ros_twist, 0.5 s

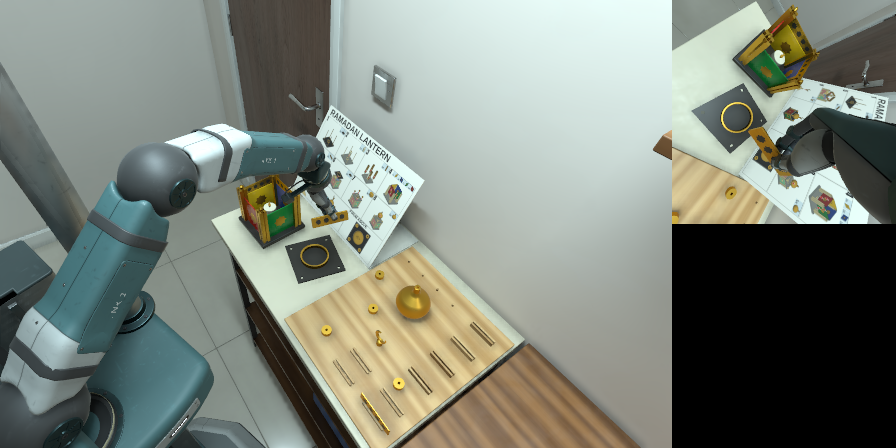R 36 661 198, 53 13 -84, -76 51 -41, 0, tips 15 41 125, 24 54 126, 6 55 125. Base. Camera 470 82 943, -40 55 -73, 79 61 3

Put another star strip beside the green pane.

twist: {linear: {x: 0.001, y: -0.001, z: 0.000}, angular: {x: 0.00, y: 0.00, z: 0.00}}
gripper: {position: 0.000}
thumb: {thumb_x: 0.000, thumb_y: 0.000, thumb_z: 0.000}
index: {index_x: 0.000, index_y: 0.000, index_z: 0.000}
middle: {middle_x: 0.000, middle_y: 0.000, middle_z: 0.000}
cmd_vel: {linear: {x: 0.149, y: 0.019}, angular: {z: 0.518}}
